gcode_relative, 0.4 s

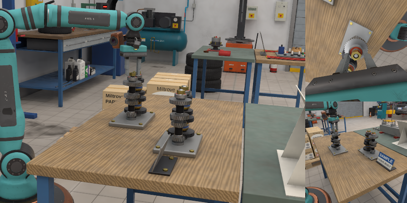R 509 219 235, 0 0 -100, -80 -61 0, 41. Base. Camera 983 -1557 536, -20 95 -23, 97 22 5

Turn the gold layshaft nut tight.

G91 G1 X0.4 Y0.0 Z0.0 A0.1 B0.1 C17.0 S14.2
